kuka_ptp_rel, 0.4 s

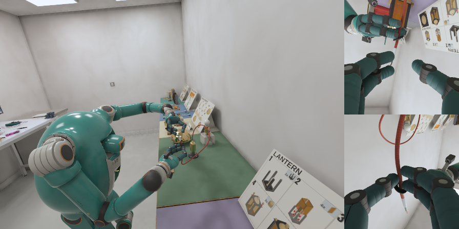R joints 26 -3 15 120 -111 73 42, 487 -67 252, 54 84 4, -84 54 -2, 2, tips 0 -12 146, 12 7 148, -12 7 148. L joints 70 65 -51 110 -55 30 57, 490 15 310, 21 -94 -28, 95 26 -15, 24, tips 0 23 145, 12 -18 146, -12 -18 146. Torso joints 474. Base. Camera 453 -738 643, 1 95 -30, 99 -5 -10

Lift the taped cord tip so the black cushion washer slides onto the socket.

R: GRIP(0.0)
L: PTP_REL {A1 -11.83, A2 -11.44, A3 12.56, A4 -8.48, A5 8.82, A6 9.86, A7 -25.17}
L: GRIP(20.9)
L: SET_thumb({thumb_x 0.0, thumb_y -0.7, thumb_z 0.5})
L: SET_index({index_x 0.0, index_y -1.9, index_z 1.1})
L: SET_middle({middle_x 0.0, middle_y -1.9, middle_z 1.2})
